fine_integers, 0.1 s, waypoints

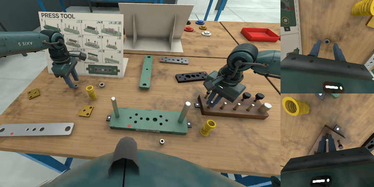R 404 -318 909, 1 0 -100, 82 57 1, 8. L 596 270 892, 0 0 -100, -98 18 0, 42. Base. Head -5 48. Camera 108 -7 1321, 67 -6 -74, -9 -100 0
40407,-31818,90890,14554,27781,109,845,59570,27024,89152,-20162,24086,22,4190,0,0,0,-875,8367

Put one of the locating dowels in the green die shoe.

40407,-31818,91490,14480,27904,124,40,59563,26920,89252,-20160,24088,22,4190,6,-19,0,-877,8366
